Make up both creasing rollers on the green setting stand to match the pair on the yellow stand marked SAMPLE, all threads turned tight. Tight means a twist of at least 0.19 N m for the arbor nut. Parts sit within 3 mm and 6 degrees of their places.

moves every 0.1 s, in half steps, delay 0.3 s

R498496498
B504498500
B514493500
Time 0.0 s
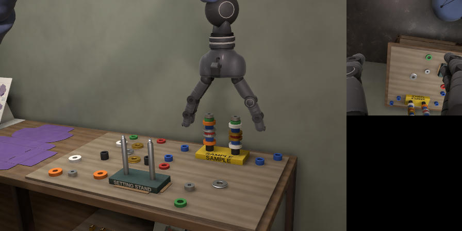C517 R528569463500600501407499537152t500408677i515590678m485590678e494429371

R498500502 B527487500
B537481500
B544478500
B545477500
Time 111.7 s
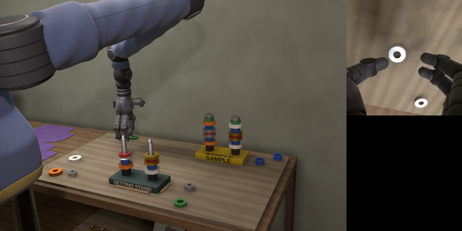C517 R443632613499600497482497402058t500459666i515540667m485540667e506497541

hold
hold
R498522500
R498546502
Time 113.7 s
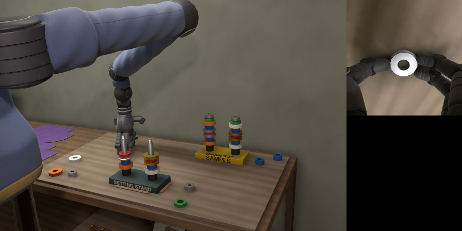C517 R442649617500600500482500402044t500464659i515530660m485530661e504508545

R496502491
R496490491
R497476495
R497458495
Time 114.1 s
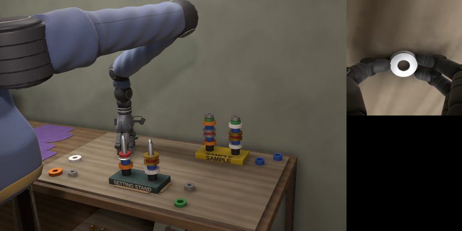C517 R442649617500600499482499402044t500464658i515531660m485531660e503508545

R498432480
R500412461e527446470
R505408444e533440461
R505414432e536446456
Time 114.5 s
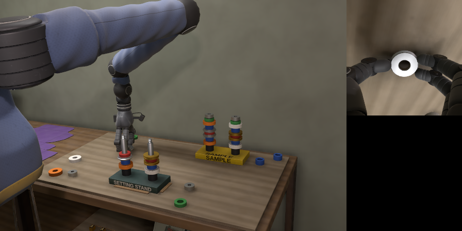C517 R442641614500600499482499402044t500465659i515532661m485531660e506503542

R507422423498502500500e543454449
R508430419e542458447
R506436415e540460445
R507436411
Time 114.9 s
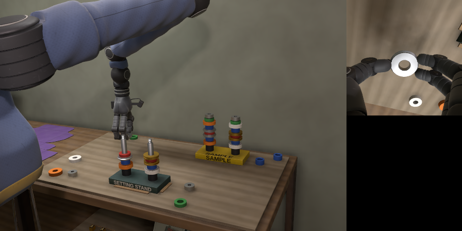C517 R444623600500600500481500402044t500465659i515532661m485531660e515490532

R506442409
R508444405
R508450405
R507456403e536476436
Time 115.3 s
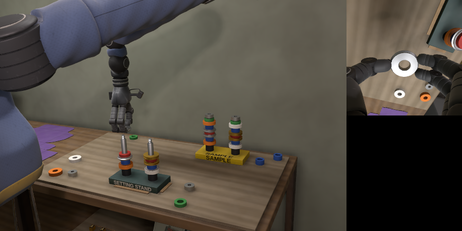C517 R446610582500600500481500402044t500465659i515532661m485532660e524482518

R509466400e536480434
R508480407e535492438
R505502432e527508460
R500518461
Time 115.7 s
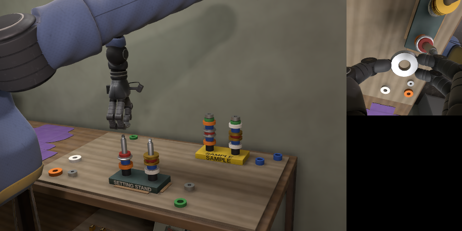C517 R449601561500600500481500402044t500465659i515532661m485532660e532476504

R499516484
hold
R498498498498502500500t500515494i500487494m500487494
hold
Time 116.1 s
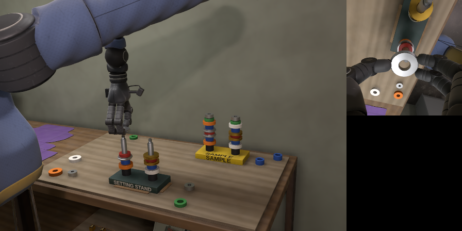C517 R450604551500600499481499402044t500465659i515532661m485532660e536478499

R497498496
R497510496
R495522495
R495530497
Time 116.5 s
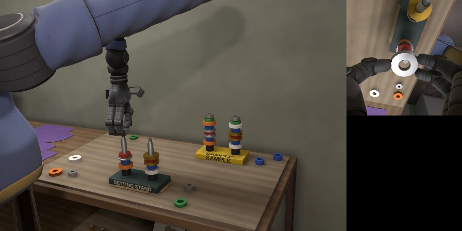C517 R450604551499600498480498402044t500465659i515532660m485531660e536478499

R498534498
R498548498t500513495i500488495m500489495e502534512
R498558498t500510497i500491497m500492497e501536514
R498550498t500503499i500497499m500497499e504540509
